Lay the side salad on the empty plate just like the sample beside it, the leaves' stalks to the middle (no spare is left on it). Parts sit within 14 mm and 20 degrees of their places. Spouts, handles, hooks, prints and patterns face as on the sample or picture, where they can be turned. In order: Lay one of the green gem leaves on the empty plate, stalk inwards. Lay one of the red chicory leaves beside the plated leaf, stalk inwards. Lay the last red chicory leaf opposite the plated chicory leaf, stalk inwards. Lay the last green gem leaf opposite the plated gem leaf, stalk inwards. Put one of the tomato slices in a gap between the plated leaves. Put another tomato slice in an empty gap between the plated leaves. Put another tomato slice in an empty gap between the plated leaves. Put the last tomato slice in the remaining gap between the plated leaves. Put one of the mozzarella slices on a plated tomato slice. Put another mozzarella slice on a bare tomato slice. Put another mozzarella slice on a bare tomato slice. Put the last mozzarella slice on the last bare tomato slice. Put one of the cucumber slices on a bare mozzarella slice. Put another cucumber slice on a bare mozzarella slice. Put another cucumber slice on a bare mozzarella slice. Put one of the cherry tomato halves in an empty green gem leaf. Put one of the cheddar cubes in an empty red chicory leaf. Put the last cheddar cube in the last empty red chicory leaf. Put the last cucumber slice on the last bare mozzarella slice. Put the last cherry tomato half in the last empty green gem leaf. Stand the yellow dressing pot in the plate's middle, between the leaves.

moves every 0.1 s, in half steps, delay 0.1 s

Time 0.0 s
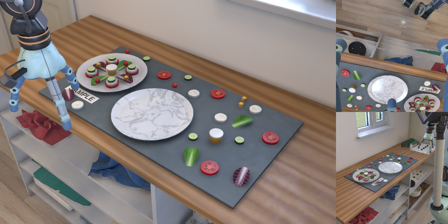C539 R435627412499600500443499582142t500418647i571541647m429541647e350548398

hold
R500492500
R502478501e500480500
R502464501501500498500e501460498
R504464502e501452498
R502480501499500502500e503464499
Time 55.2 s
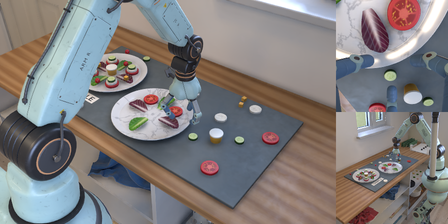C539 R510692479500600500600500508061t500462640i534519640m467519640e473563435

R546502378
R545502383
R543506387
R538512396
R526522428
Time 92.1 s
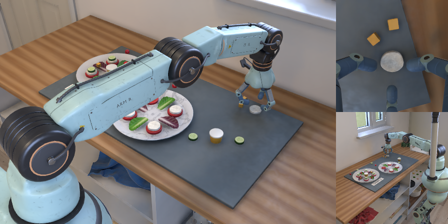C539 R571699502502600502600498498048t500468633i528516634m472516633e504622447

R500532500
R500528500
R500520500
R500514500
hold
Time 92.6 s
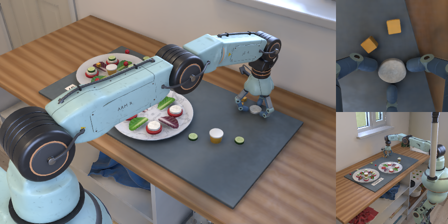C539 R571706503502600502600498498048t500468633i528516634m472516633e504627447

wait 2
Rt500505499i496498499m504498499
hold
Ri497498499
R500502500t500506500i495497500m504497500
Rt500502500i500499500m504497500
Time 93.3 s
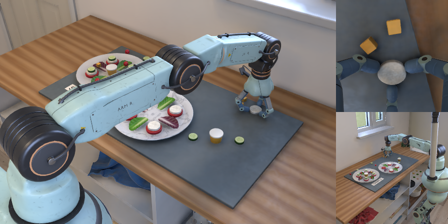C539 R571707503502600502600498498041t500472632i525515633m475514633e504628447

Rm504498500
Rt500502499i497498498m502499499
Ri495497498m502499498
R500496500
R500486500i497498498
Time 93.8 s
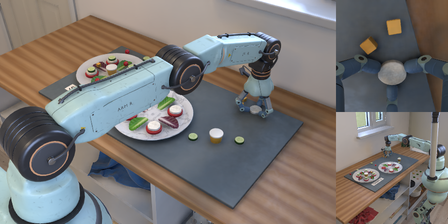C539 R571707502502600502600498498038t500473633i524514633m477513633e504628447

R493470502
R482452505
R455446510
R417458512500502500500
R389474516500504500500
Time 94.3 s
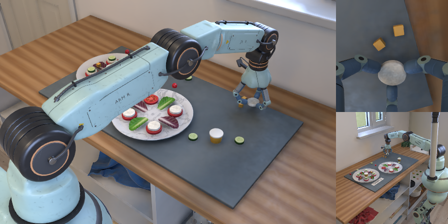C539 R567698504502600502600498498037t500473633i524514632m477513632e501613448

R375486519500504500500t500503499i497497499
R370496518t500503498m503498499
R368500518499504501500
R372502519
R370502521500504503500
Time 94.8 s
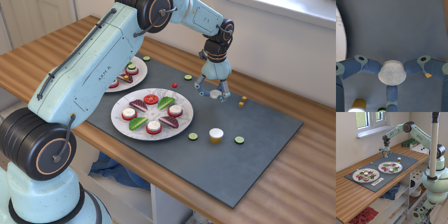C539 R533694508503600502600497495037t500474632i524514632m477513632e484585450

R368502521
R369500520499504501500
R373502521
R380504519501502501500
R397510516501504501500
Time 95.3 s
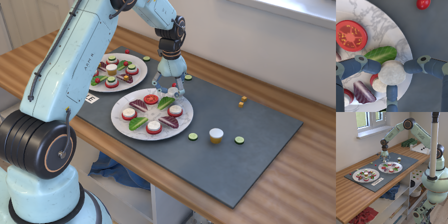C539 R498694514503600501600497492037t500474632i524514633m477513632e467575453

R432520511
R463524507
hold
R497502500
hold
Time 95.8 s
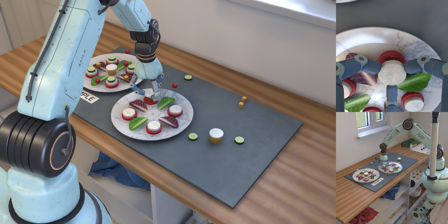C539 R481698516503600502599497490037t500474632i524514633m477513632e460574456

hold
R501514501
R501524501
R500522500
R500512500
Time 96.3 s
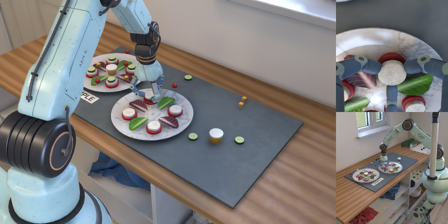C539 R481701516502600502599498490037t500474632i524514633m477513632e460576457

hold
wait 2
Rt500501499i498499499m501499499
R500498500t500499500i499500500m501500500
Rt500498500i502501500m498501500
R500496500t500497500i504502500m497502500
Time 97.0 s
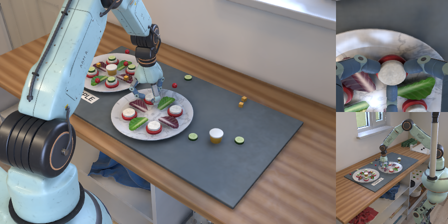C539 R481702516503600502599498490038t500473632i524514633m477513632e460577457

R500486500t500497500
R503474497499498501500i502501500m497502500
R516466477499494501500
R533466454500488500500
R550476432500482500500
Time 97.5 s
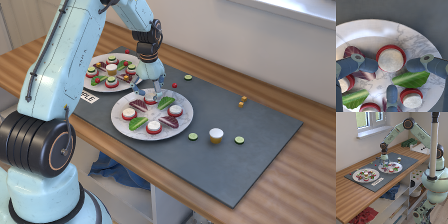C539 R483696513502600502600498494046t500469632i527516633m473515633e460573455

R563488416497478500500
R569496409497476500500
R568500407499476501500
R567500409497476500500
R567500409497476500500
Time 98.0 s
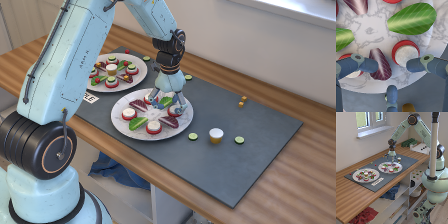C539 R501694489501600502599499515046t500469632i527516633m473516633e468565442

R561502418497478500500
R554504428497482500500
R541508445497486500500
R527512465497490500500
R514510483
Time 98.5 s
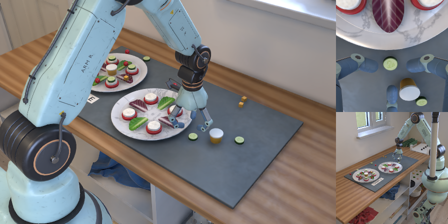C539 R515695470500600500595500532046t500469632i527516633m473516633e476563433

hold
R500500500500500500500
R499500501
hold
R500504500t500503500i496498500m504498500
R499520499
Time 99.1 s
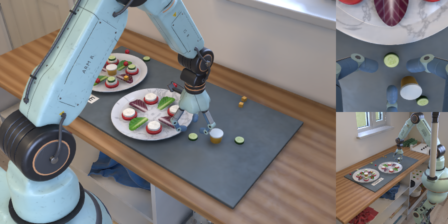C539 R516696469500600500594500533046t500469632i527516633m473516633e477564432

R499536499m503498500
R500544500t500502500i498499499m502499499
R500542500t500501500i500499500m500499500
R500530500
R500516500
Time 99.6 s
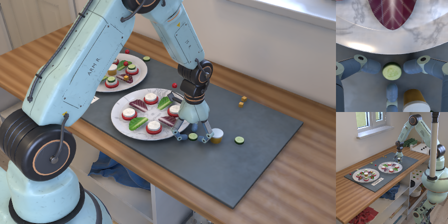C539 R516706468500600500594501533038t500473632i524514632m476513632e481569436

hold
Ri500501501m500501501
Rt500500501
hold
Rt500504501i496498501m504498501
Rt500504500
Rt500504500i496498500m504498500
Rt500503500i495498500m505498500
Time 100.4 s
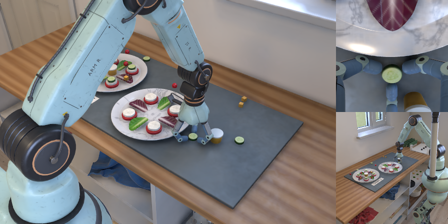C539 R516706469500600500594500533035t500475633i522513633m478513633e482570436

Rt500503500i496498500m504498500
Ri500500501m502499500
Rt500499499i498499499m502499499
Rt500500499i497498498m503498498
R500502500
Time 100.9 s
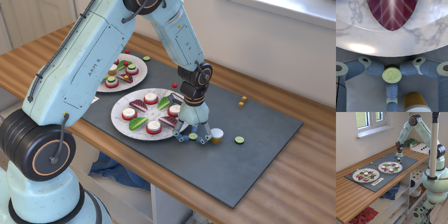C539 R516706469500600500594500533027t500478632i519511633m481511633e482570436

R499492499
R497480500
R490460502
R478446506t500501499
R440450517
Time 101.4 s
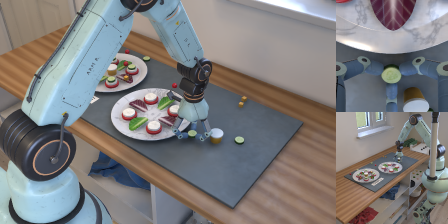C539 R515703469500600500594500533027t500478632i518510632m482510632e479567435

R405466528
R389482533500500500500
R393498532
R420514524
R451522514
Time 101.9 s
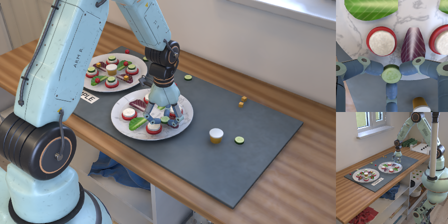C539 R491694475501600500594499533027t500477632i518510632m482510632e465559435

R478516506
R493506502
hold
hold
R501508501
